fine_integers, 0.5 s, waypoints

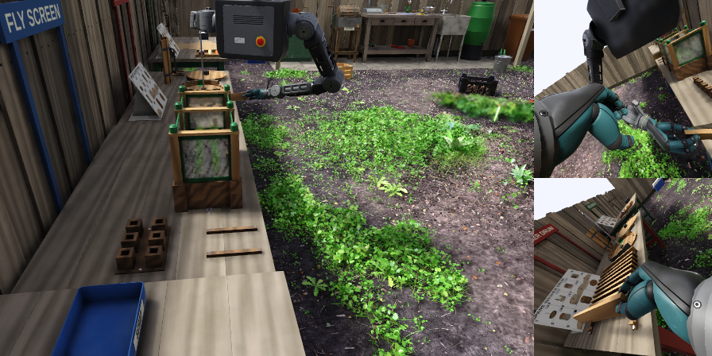R 252 144 842, -42 89 -20, 90 38 -21, 5, tips 14 36 124, 23 57 125, 4 56 124, -10 43 56. L 378 76 1036, -30 -15 -94, 68 66 -32, 41, tips 15 -19 124, 24 -74 125, 6 -75 125, -10 -41 66. Base. Camera -1874 -604 1481, 85 24 -47, 28 -96 2
25211,14380,84152,-11310,-14202,-6588,516,1406,3642,12410,2325,5669,12483,411,5646,12389,-1008,4269,5590,37784,7566,103634,-11512,-26568,3781,4068,1477,-1878,12438,2386,-7441,12515,647,-7451,12547,-995,-4068,6556,0,0,0

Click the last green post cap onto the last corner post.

23864,20013,83314,-9989,-15031,-8403,0,2006,8142,9610,1825,3069,11183,520,3742,11380,-1006,4272,5584,37838,7570,103654,-11513,-26576,3786,4118,1462,-1886,12440,2395,-7508,12514,642,-7499,12502,-998,-4080,6556,0,4,1
